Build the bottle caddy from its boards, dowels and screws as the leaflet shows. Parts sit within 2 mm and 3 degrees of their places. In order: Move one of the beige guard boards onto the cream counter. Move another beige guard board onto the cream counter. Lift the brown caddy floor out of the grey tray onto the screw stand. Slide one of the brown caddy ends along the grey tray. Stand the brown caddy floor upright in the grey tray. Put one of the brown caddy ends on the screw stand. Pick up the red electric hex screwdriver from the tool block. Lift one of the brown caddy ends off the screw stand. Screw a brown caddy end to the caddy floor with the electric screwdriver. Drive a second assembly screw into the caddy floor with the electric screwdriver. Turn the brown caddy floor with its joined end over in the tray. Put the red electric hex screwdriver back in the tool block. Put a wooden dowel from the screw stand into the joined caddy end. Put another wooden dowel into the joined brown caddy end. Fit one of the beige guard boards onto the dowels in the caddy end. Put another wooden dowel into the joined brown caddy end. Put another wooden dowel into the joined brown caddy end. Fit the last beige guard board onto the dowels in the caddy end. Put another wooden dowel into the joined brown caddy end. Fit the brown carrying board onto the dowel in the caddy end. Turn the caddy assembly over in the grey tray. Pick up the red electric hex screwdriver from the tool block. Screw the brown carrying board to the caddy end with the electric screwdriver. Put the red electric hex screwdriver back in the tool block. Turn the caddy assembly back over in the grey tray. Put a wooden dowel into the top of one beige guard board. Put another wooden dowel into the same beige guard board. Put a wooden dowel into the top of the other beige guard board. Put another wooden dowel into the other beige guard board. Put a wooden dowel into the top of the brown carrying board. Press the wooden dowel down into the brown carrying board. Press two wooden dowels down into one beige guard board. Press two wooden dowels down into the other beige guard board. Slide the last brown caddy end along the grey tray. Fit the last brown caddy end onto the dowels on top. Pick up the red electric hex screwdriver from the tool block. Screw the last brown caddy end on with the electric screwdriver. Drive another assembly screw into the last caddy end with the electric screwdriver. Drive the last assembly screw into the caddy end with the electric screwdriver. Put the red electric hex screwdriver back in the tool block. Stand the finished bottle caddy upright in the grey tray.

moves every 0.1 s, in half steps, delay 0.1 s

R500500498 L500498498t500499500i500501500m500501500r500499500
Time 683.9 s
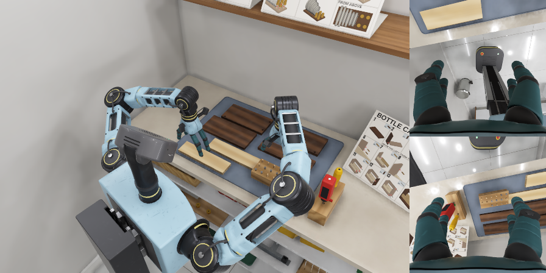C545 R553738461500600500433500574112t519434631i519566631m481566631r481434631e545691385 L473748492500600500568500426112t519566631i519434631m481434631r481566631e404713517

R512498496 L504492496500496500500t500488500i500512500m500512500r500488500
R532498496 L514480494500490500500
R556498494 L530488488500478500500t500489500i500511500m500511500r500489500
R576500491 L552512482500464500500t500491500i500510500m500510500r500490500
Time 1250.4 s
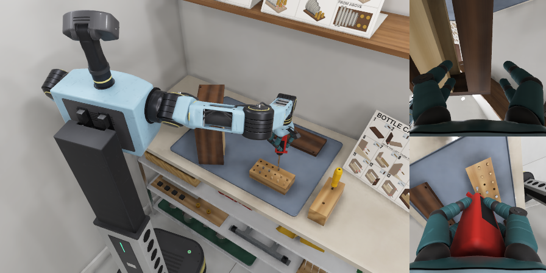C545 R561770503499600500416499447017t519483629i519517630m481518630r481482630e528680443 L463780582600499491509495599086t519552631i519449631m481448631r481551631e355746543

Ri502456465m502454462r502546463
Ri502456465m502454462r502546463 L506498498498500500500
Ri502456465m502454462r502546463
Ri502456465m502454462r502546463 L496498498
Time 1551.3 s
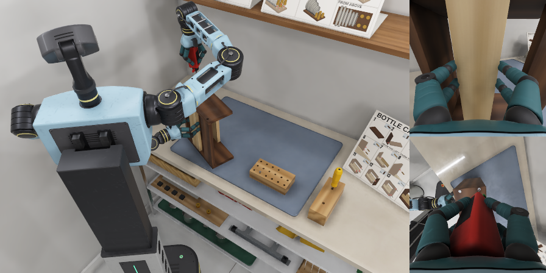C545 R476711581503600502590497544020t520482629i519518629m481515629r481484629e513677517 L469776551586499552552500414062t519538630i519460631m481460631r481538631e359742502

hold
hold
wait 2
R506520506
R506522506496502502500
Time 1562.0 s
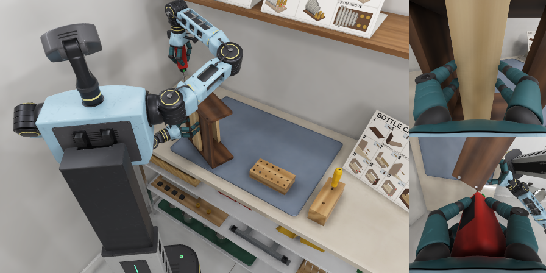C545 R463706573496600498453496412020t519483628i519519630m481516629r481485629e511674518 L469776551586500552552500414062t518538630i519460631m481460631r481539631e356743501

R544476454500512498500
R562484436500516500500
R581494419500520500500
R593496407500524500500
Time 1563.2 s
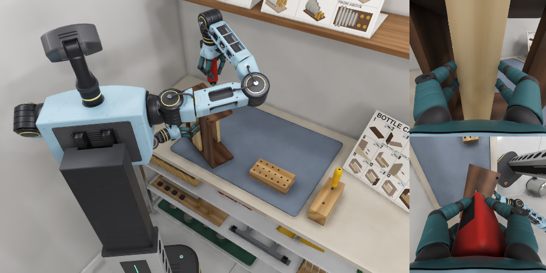C545 R496703542497600500430498428020t520483628i519519630m481516629r481485629e530681483 L469776551586500552552500414062t518538630i519460631m481460631r481539631e356742502

R558496440498514500500e505500420 Le508498496
R581496419498520498500e499496390
R597496401498524498500e489486364
R603494395500526498500e475474354
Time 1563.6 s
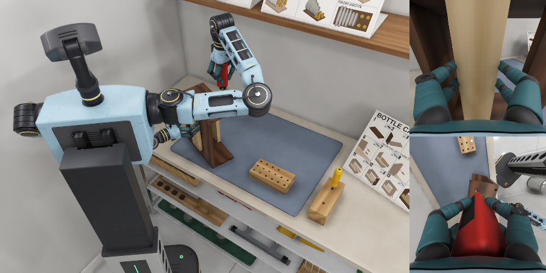C545 R507703532496600499424497435020t520483628i519519630m481516629r481485629e531682470 L469776551586500552552500414062t518538630i519460631m481460631r481539631e356742502

R603496393500526498500e457452354
R603496395500528498500e441434362
R603500395498528498500e429424379
R601510399498530498500
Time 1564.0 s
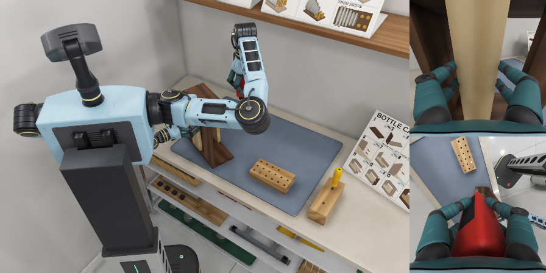C545 R526703514496600500415496448020t520483628i519519630m481516629r481485629e525676445 L469776551586500552552500414062t518538630i519460631m481460631r481538631e356742502

R583546417498532496500
R562586440500532496500
R534620466500532498500
R514636484500530498500e490520480
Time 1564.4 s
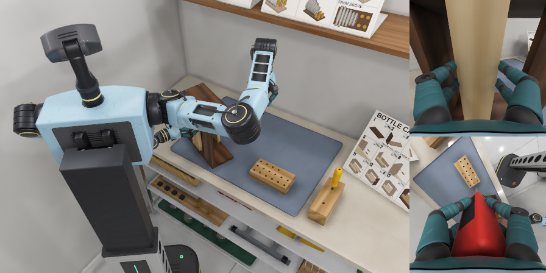C545 R540713501497600500407497465020t520483628i519519630m481516629r481485629e515669431 L469776551586500552552500414062t518538630i519460631m481460631r481538631e356742502

R500644494500528500500e500522494
R496644500500528500500e506510504
R494642500500526500500
R496636500500526498500
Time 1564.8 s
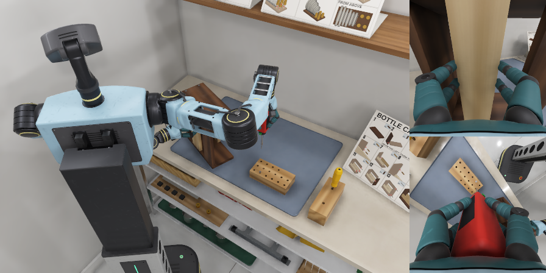C545 R541738500497600500402497481020t520483628i519519630m481516629r481485629e514672429 L469776551586500552552500414062t518538630i519460631m481460631r481538631e356742502

R496626500500524498500
R494612500500520498500e524520528
R494592500502514498500e520520524
R494576500502510500500e518522522
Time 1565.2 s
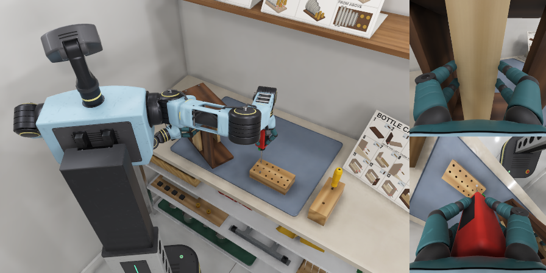C545 R541759499497600500400497494020t520483628i519519630m481516629r481485629e518673433 L469776551586500552552500414062t518538630i519460631m481460631r481538631e356742502

R494556500e514516518
R494540502e512514516
R496522500
R496508500500500498500
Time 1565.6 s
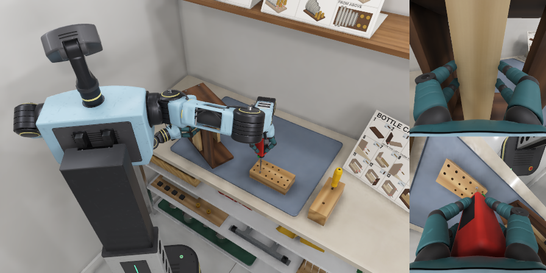C545 R541769500497600501400497498020t520483628i519519630m481516629r481485629e520676436 L469776551586500552552500414062t518538630i519460631m481460631r481538631e356742502

R496500500
hold
hold
hold
Ri501454464m501457466r501543465
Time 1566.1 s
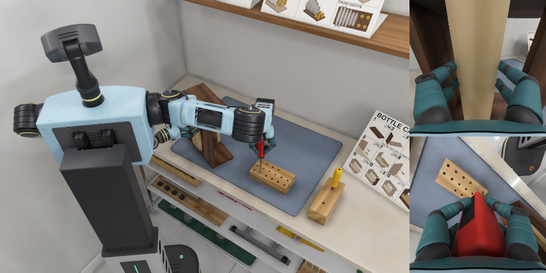C545 R541770500498600501400498498020t520483628i519519630m481516629r481485629e521676436 L469776551586500552552500414062t518538630i519460631m481460631r481538631e356742502

hold
R498496502
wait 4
R498500500
R498502500500500502500
